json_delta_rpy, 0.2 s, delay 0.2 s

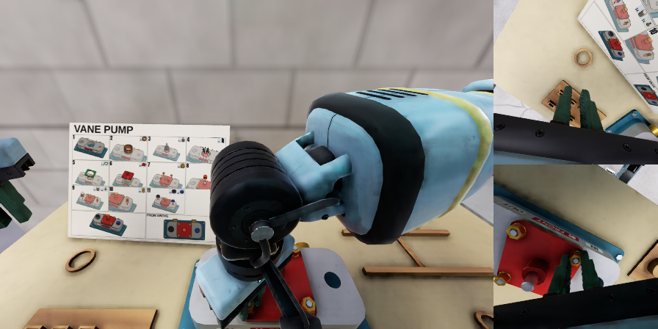R 355 -2 100, -1 0 -100, -65 76 1, 16. L 441 386 186, 1 0 -100, 50 -87 0, 14. Base. Camera 235 0 407, 86 0 -51, 0 -100 0

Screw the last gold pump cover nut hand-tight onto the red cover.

{"right": {"position": {"x": -0.1, "y": -0.4, "z": 0.4}, "rotation": {"roll": 0.0, "pitch": -0.3, "yaw": -23.1}, "grip": 0.00}}
